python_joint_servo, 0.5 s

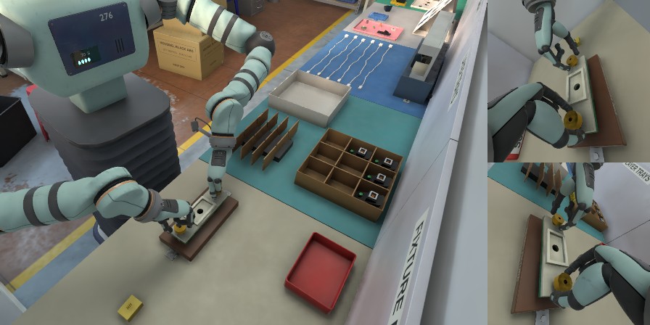R joints 41 43 -41 102 83 -73 8, 476 -113 68, 0 -1 -100, 49 87 -1, 19, tips 14 17 104, 13 62 106, 6 36 58. L joints 61 42 -70 105 66 -60 42, 456 26 66, -1 2 -100, -60 80 2, 19, tips 11 -18 104, 13 -62 105, 6 -36 56. Torso joints 276. Base. Camera 817 -309 657, -45 55 -71, 75 66 3
right.servo_j([0.715, 0.745, -0.716, 1.772, 1.449, -1.278, 0.143])
right.gripper.move(0.019)
right.move_thumb(0.014, 0.017, 0.104)
right.move_index(0.013, 0.062, 0.106)
right.move_middle(0.006, 0.036, 0.058)
left.servo_j([1.059, 0.732, -1.216, 1.829, 1.160, -1.049, 0.737])
left.gripper.move(0.019)
left.move_thumb(0.011, -0.018, 0.104)
left.move_index(0.013, -0.062, 0.105)
left.move_middle(0.006, -0.036, 0.056)
torso.move(0.276)
base.move(0.000, 0.000, 0.000)

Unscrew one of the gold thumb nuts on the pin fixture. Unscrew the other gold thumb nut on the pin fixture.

right.servo_j([0.592, 0.488, -0.670, 1.942, 0.821, -1.891, 1.512])
right.gripper.move(0.000)
right.move_thumb(0.013, 0.025, 0.104)
right.move_index(0.013, 0.053, 0.105)
right.move_middle(0.006, 0.036, 0.062)
left.servo_j([1.183, 0.590, -1.199, 1.348, 2.233, -1.344, -0.848])
left.gripper.move(0.011)
left.move_thumb(0.012, -0.024, 0.104)
left.move_index(0.013, -0.056, 0.105)
left.move_middle(0.005, -0.036, 0.063)
